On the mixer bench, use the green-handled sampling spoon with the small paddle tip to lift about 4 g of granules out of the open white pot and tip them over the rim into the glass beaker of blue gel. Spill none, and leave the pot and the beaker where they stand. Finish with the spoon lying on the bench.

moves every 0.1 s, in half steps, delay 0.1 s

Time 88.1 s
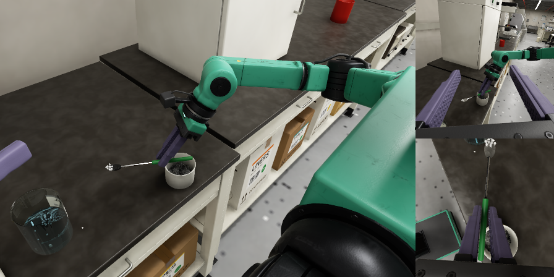C542 R479630367450585485472500596012e578581392 L452551301536507593592480466080e483592226

R450498434500528500500
R450498434500530500500
R448498436500530502500
R448496436500528502500
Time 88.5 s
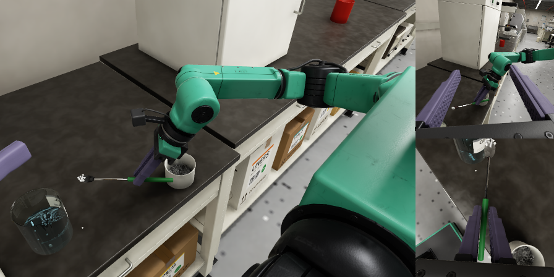C542 R467630353448585496493501600012e561583385 L452551301536507593592480466080e483592226

R449496438500528500500
R452498443500526500500
R459498451501522502500
R465498458501518502500
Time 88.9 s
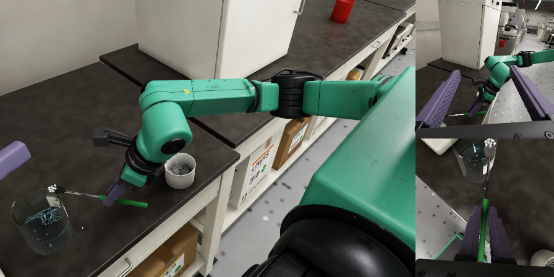C542 R456630340448585506513500599012e546583374 L452551301536507593592480466080e483592226

R473498469500514500500
R481498477500512500500
R487496485500508502500
R492496490500504502500
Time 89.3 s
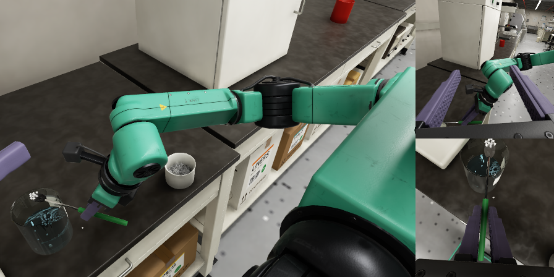C542 R449630333449585512523500597012e539582367 L452551301536507593592480466080e483592226

R499498496
hold
hold
hold
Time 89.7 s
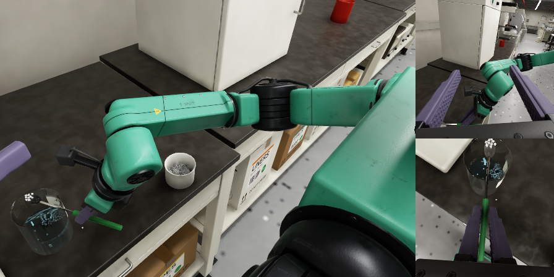C542 R449630332449585513524500597012e539582366 L452551301536507593592480466080e483592226

R502496499494500499500
R502494499486502497500
R504494499476502496500
R505492497468502496500
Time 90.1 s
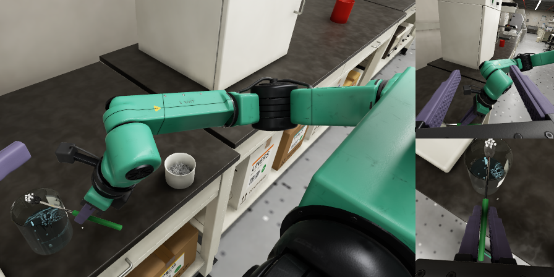C542 R449630332450586509525504597012e539583367 L452551301536507593592480466080e483592226

R505488497464502495500
R502486499462502495500
R502488499462502495500
R502490500462502495500
